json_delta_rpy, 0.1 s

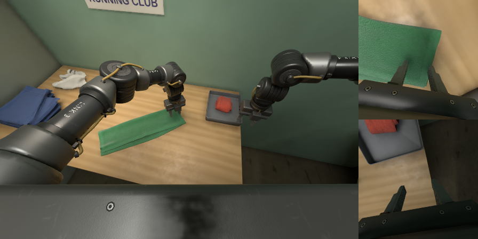R 443 -311 1012, 1 0 -100, -26 -97 0, 60. L 580 23 887, -1 0 -100, 39 -92 -1, 45. Base. Head 0 57. Camera 120 -2 1534, 54 0 -84, 0 -100 0

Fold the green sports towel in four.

{"right": {"position": {"x": 0.7, "y": -0.3, "z": 0.6}}}
